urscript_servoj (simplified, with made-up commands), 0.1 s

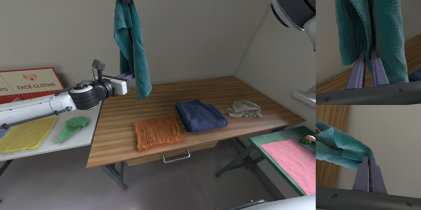R joints 125 8 -79 59 74 -82 -45, 647 -16 1407, 81 11 -58, 57 7 82, 4. L joints 88 37 -95 105 6 -36 86, 654 8 1134, 84 -52 -17, -53 -85 0, 14. Torso joints 395. Base. Head -12 42. Camera 152 -17 1371, 73 -15 -67, -21 -98 0
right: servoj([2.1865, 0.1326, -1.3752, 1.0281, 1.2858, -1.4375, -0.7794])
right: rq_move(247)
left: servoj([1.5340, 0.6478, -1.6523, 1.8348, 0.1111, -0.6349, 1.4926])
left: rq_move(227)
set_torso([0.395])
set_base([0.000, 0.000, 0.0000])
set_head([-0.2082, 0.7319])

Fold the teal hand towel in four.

right: servoj([2.1868, 0.1328, -1.3752, 1.0285, 1.2859, -1.4376, -0.7822])
right: rq_move(252)
set_base([0.000, 0.000, -0.0001])
set_head([-0.2063, 0.7308])
